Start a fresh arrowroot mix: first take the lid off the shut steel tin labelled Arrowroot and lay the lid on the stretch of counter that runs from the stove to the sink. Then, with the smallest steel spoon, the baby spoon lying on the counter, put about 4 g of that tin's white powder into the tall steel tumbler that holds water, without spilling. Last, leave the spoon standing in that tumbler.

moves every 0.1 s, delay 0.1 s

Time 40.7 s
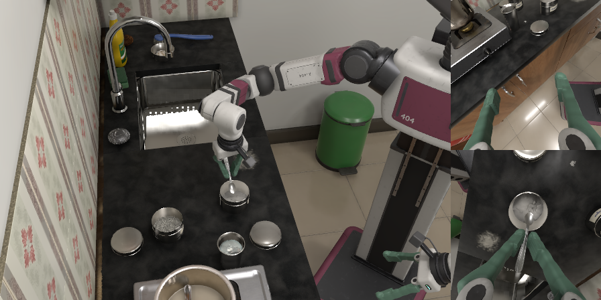C545 R502767492500600505408501462006e525722543 L591759407430567526535500594100e671751424

R502518496500500500500
R502514496497500499500
R501510496491500497500
R501506496485500495500
R502505495483500493500
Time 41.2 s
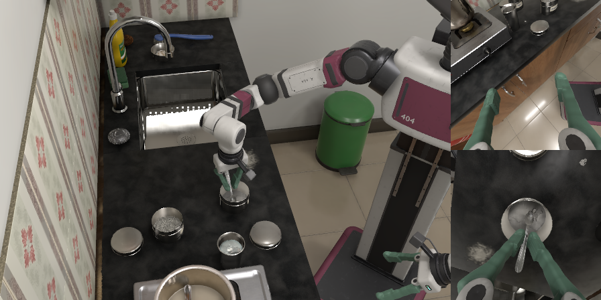C545 R503776490502600500408501462006e529727543 L591759407430567526535500594100e671751424

R503505494482500493500
R502501496483500493500
R501494499483500493500
R500487502483500494500
R499484505483500494500
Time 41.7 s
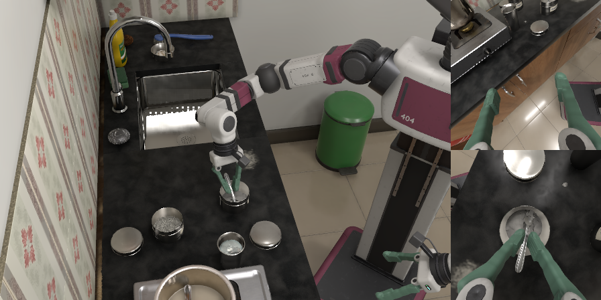C545 R504777488515594468408501461006e531724553 L591759407430567526535500594100e671751424

R498483507483500493500
R497484507484500493500
R497488505488500495500
R499493503493500497500
R500497501497500499500
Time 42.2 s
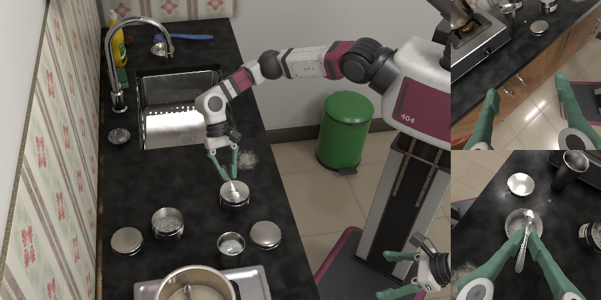C545 R502769491524579444408501461006e533719562 L591759407430567526535500594100e671751424

hold
hold
hold
hold
hold
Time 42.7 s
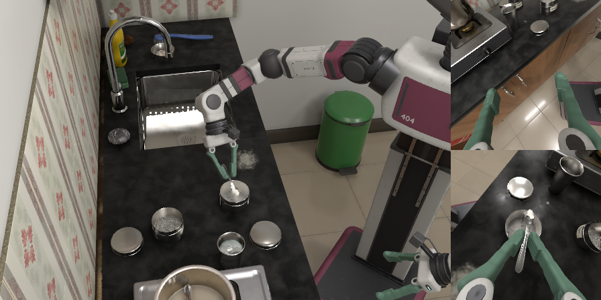C545 R502768492525576441408500461006e534719562 L591759407430567526535500594100e671751424

R500498496500499500500
R499496490500498500500
R498492481500497500500
R497488473500496500500
R496485466500495500500
